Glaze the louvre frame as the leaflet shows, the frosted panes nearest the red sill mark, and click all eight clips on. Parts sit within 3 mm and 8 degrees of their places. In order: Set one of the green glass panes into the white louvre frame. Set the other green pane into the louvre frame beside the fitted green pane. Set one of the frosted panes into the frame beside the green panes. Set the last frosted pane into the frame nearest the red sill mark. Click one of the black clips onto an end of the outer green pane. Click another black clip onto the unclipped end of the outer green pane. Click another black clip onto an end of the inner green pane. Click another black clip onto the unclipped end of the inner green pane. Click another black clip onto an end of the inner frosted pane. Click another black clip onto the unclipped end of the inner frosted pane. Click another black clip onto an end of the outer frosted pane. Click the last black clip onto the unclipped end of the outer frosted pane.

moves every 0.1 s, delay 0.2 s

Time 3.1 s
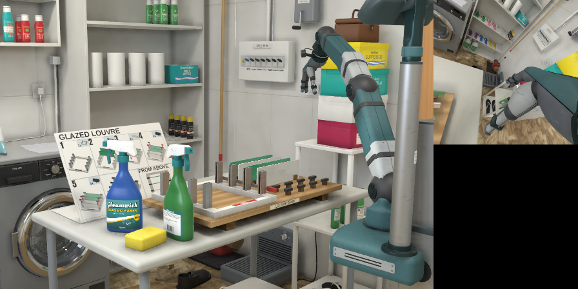C509 R591533784500600500480500598096t515488623i521606624m504606625e617525681

hold
R500498500
R500493500e500493500
R500486500e500484499
R500478500e500479500
R500474500e499482505
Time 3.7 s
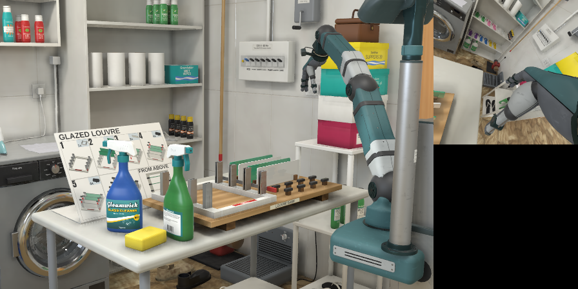C509 R591531784500600500480500598096t515488623i521606624m504606625e617525682

R500474500e499482505
R500477500e499480502
R500478500e500479500
R500478500e500479501
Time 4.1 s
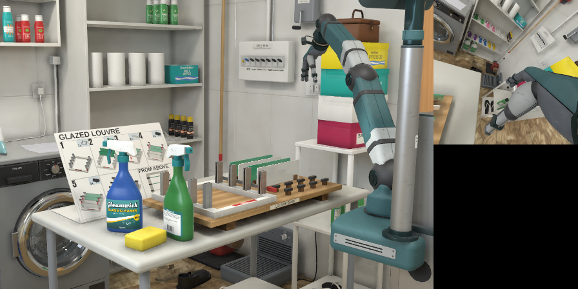C509 R591520784500600500480500598096t515488623i521606624m504606625e616517683

R500478500e500479501
R500480500e500478499
R500480500e500478499
R500479500e500479500
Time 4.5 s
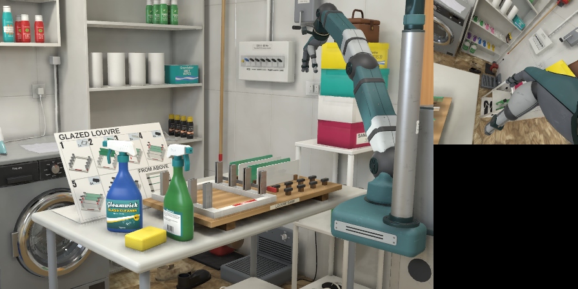C509 R591511784500600500480500598096t515488623i521606624m504606625e616508683

R500479500e500478499
R500482500e501475496
R500487500e501476493
Re501486495
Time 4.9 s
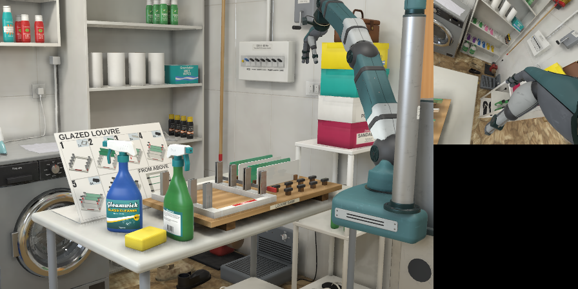C509 R591503784500600500480500598096t515488623i521606624m504606625e616499683

hold
hold
hold
hold
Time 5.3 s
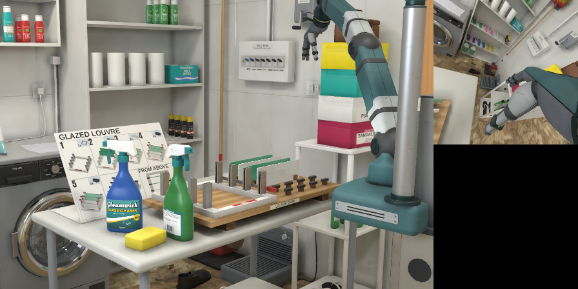C509 R591500784500600500480500598096t515488623i521606624m504606625e617493681

B500500502
B500500506
B499500513
B499500521
R499499499 B499500529
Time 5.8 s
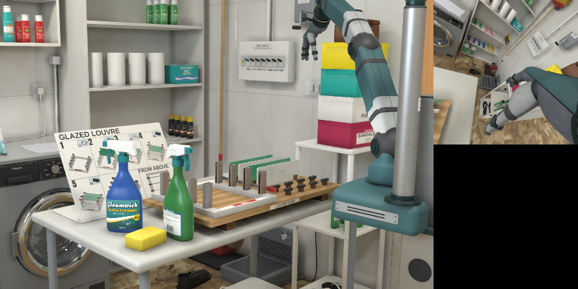C509 R591500784500600500479500598096t515488623i521606624m504606625e616493681

B499500536
R499500500 B498500542
B498500548
B498500554
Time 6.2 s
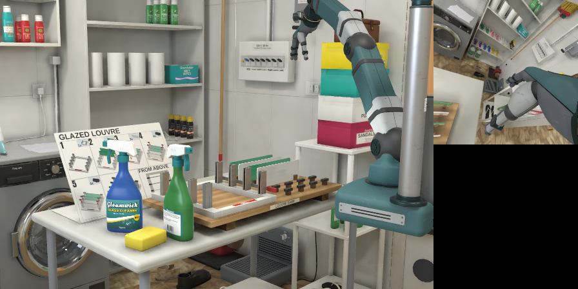C509 R578500779500600500472500596096t515488623i521606624m504606625e612493679

R499500500 B498500560
B497500566
B497500571
R500500499 B497500575
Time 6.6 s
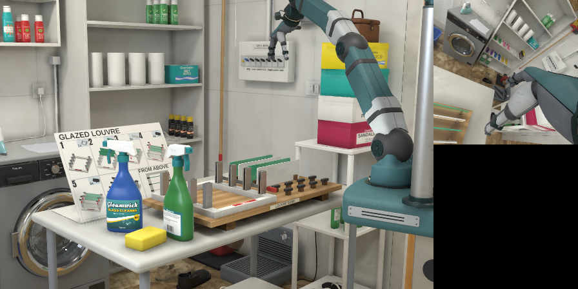C509 R555500768500600500457500590096t515488623i521606624m504606625e604493674

B497500578
B496500581
B496500583
B496500586
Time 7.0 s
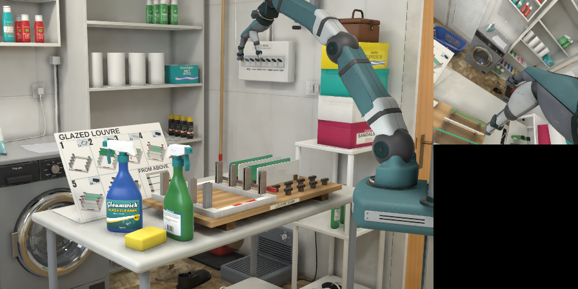C509 R527500746500600500439500579096t515488623i521606624m504606625e595493665

B497500588
B497500588
R500499499 B496500588
B496500588
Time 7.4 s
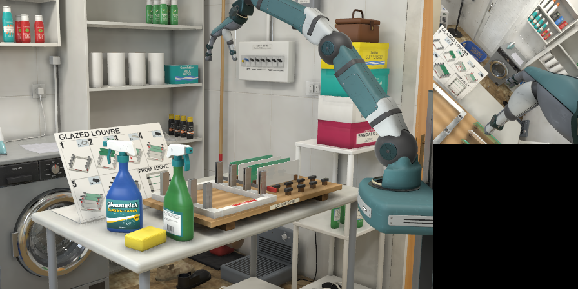C509 R501500714500600500421500562096t515488623i521606624m504606625e587493652

B496500587
B496500585
B496500583
B497500580
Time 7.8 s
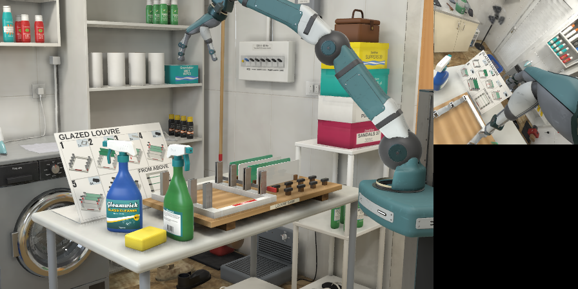C509 R484500676500600500408500540096t515488623i521606624m504606625e582493637

B497500576
B497500572
B497500568
R500500500 B497500562
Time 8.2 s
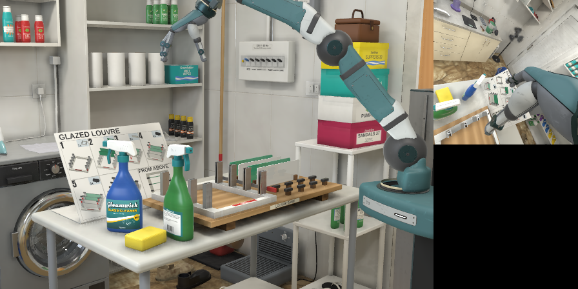C509 R476500638500600500402500518096t515488623i521606624m504606625e581493623

B497500557
R500500501 B498500550
B498500544
B498500538
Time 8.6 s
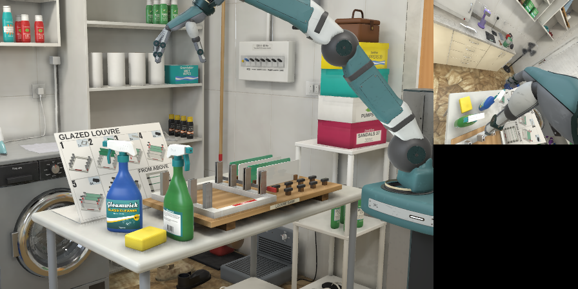C509 R477500607500600500400500499096t515488623i521606624m504606625e583493612

B499500531
B499500524
R499500500 B499500516
R499500502 B499500509
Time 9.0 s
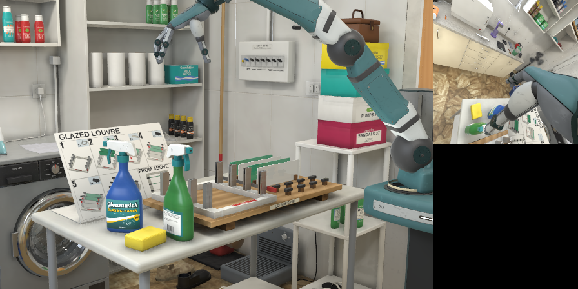C509 R480500589500600500401500488096t515488623i521606624m504606625e585493606

hold
hold
hold
hold
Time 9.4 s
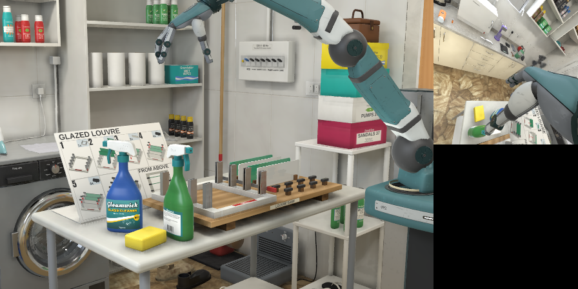C509 R481500584500600500401500485096t515488623i521606624m504606625e585493604

B498500500
B493500500
B485500501
B476500502
B467500503
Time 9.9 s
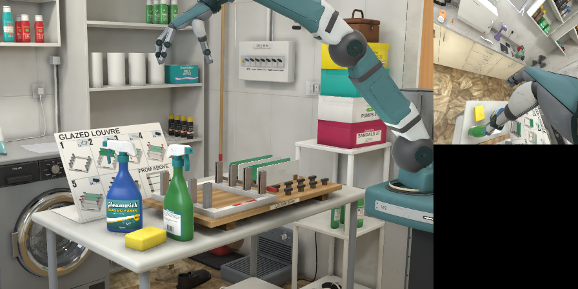C509 R482500584500600500401500485096t515488623i521606624m504606625e586493605

B458500503
B451500503
B445500504
B439500504
